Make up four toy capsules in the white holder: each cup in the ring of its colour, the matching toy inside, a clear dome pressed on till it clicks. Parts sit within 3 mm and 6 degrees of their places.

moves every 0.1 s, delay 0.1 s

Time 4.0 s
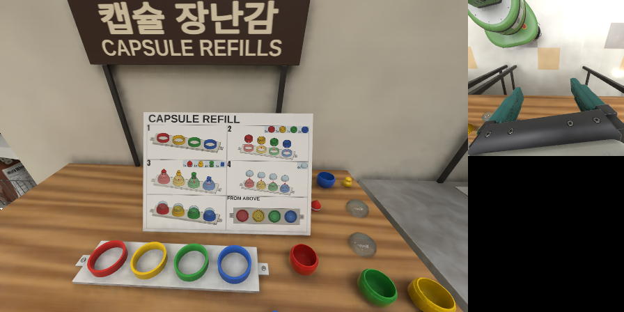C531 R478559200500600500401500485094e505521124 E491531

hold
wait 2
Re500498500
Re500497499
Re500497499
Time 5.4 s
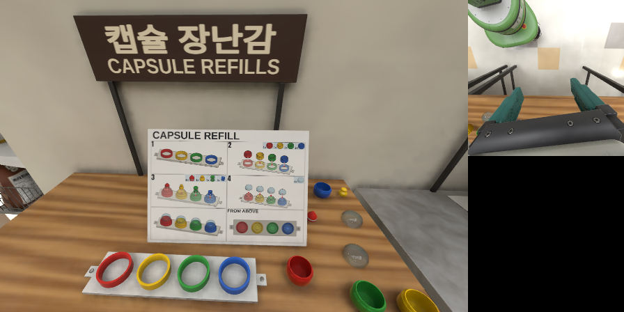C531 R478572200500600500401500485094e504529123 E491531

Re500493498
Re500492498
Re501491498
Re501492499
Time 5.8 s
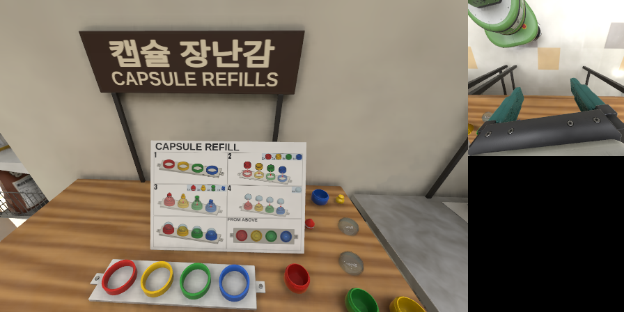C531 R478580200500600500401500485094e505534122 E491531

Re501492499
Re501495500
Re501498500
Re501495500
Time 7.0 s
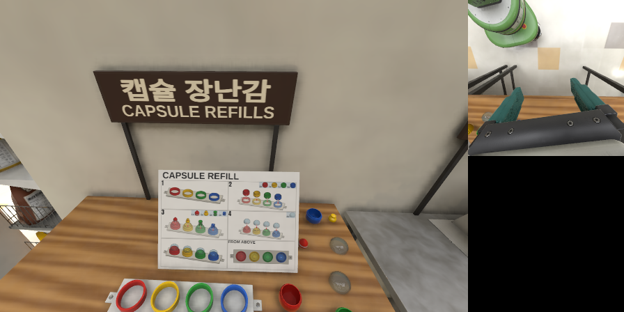C531 R478605200500600500401500485094e506549122 E491531

Re502492501
R500499500e502491501
Re503492501
Re502493501
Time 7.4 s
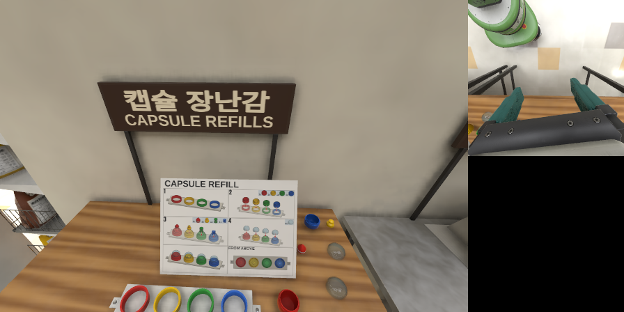C531 R478612200500600500401500485094e507553122 E491531

Re502494500
hold
R500498500e501497500
Re501497499
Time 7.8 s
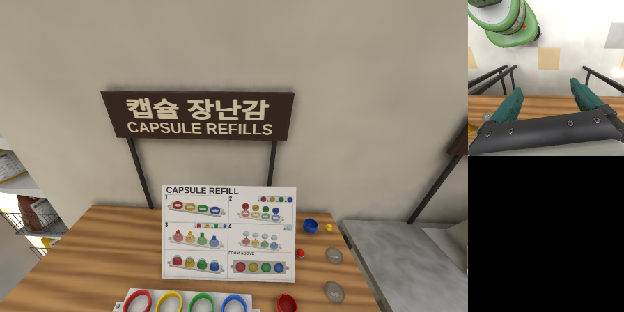C531 R478618200500600500401500485094e508557123 E491531

hold
hold
hold
hold
E498510
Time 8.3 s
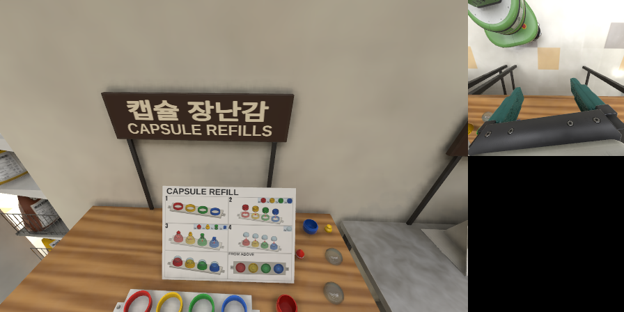C531 R478619200500600500401500485094e508557123 E491531

E493535
E487567
E482592
E480599
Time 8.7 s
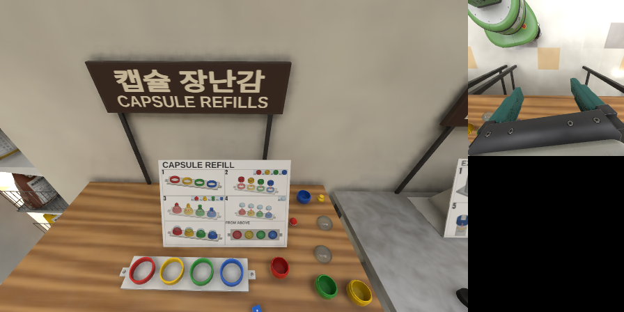C541 R479614200500600500402500482094e512552124 E489541

E483585
E489554
hold
hold
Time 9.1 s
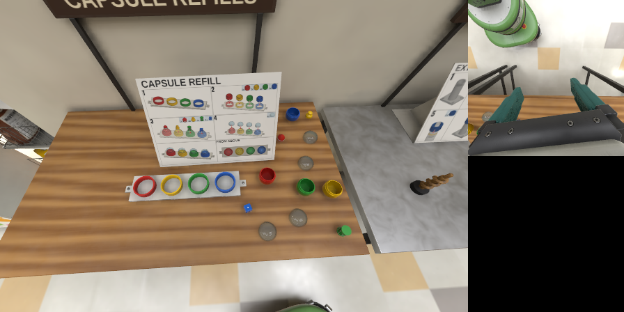C561 R481606204500600500403500475094e519544130 E485561

hold
hold
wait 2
R505502510500500500480
R510504521
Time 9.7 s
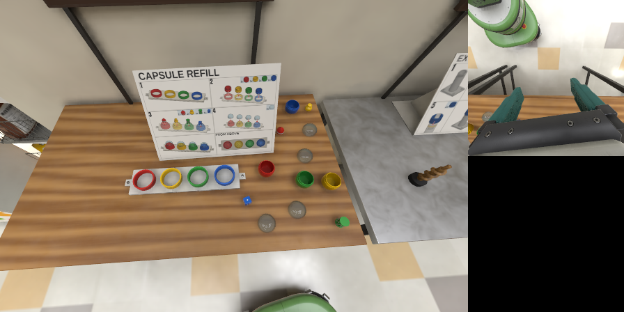C562 R481605204500600500403500475094e519543131 E485562

R515506533
R518507542
R520508547
R520508547
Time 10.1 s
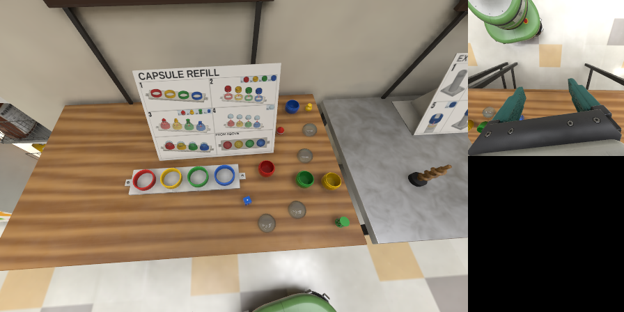C562 R487608217500600500403500474081e509549138 E485562

R521508546
R521509547
R521509547
R521508547e463508553
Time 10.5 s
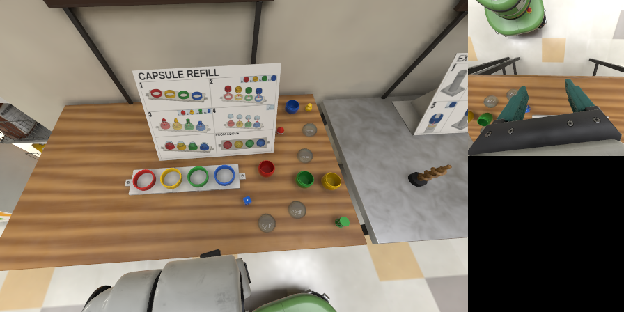C562 R496612237500600500403500474074e493559155 E485562

R520508547e465504556
R520508546
R521509546e483516559
R521508546e481503561
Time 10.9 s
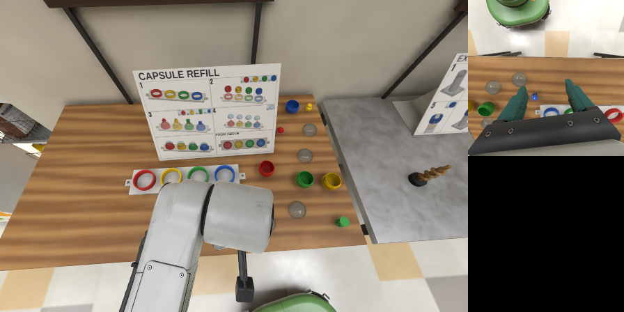C562 R505616258500600500403500474074e479564180 E485562

R520508547e485502561
R520508547e494508559
R521509547
R521508547
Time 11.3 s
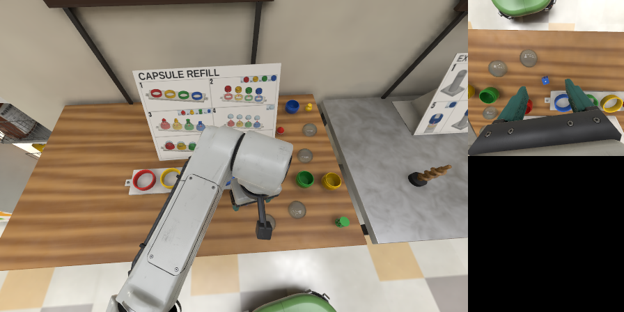C562 R514620278500600499403500474074e474567206 E485562

R520509546
R520510546
R519512545
R518514542
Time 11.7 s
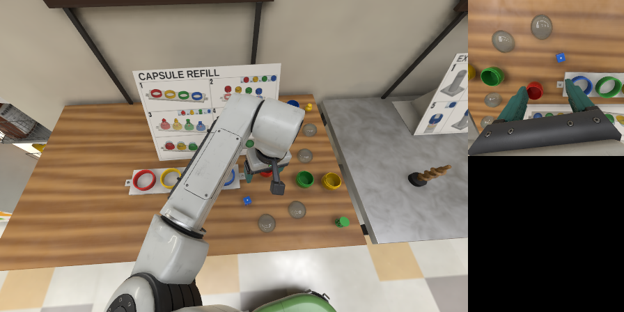C562 R523624298500600499403500474074e477572230 E485562

R513515531
R508515519
R503509508e503501506
R500503502
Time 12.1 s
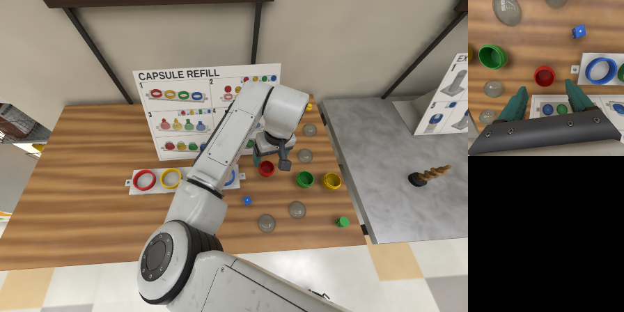C562 R529630312500600499403500474074e483575243 E485562

hold
hold
R501506499
R501514497
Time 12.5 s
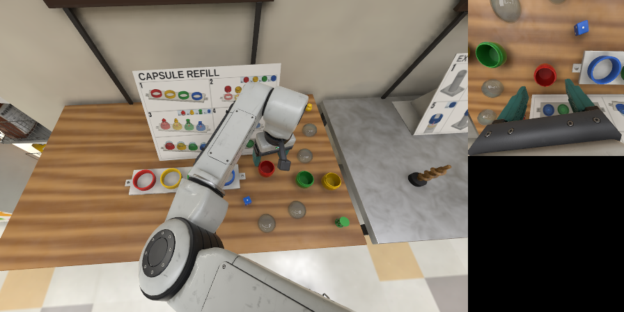C562 R529631312500600500403500474074e483575244 E485562

R501521495
R501525495
R501523496
R500516499500500500475
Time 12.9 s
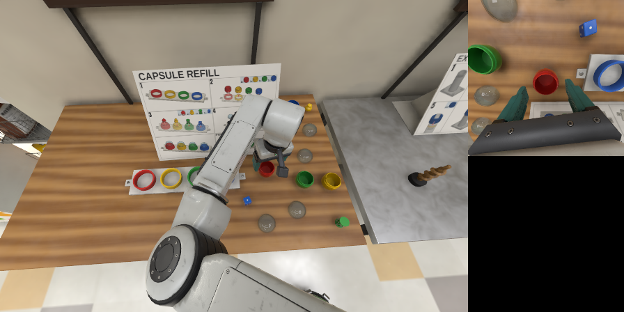C562 R530640311500600500403500475074e485578241 E485562

R501509500
R500504500
hold
R500500500
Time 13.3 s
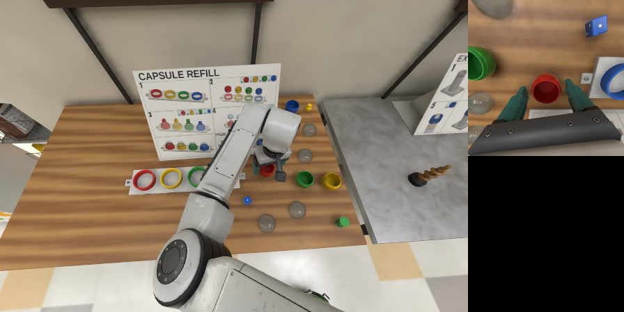C562 R530645310500600500403500475073e486580240 E485562

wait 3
R500500500500500500492
hold
hold
R499488499
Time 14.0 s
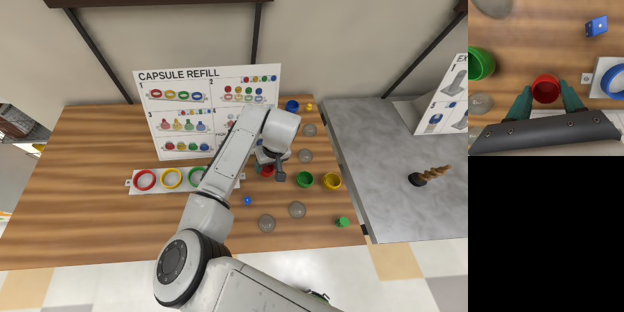C562 R530645310500600500403500475055e486580240 E485562

R496475499e491488502
R487464499500502500500e485480500
R476460498500503500500
R463467496500504500500
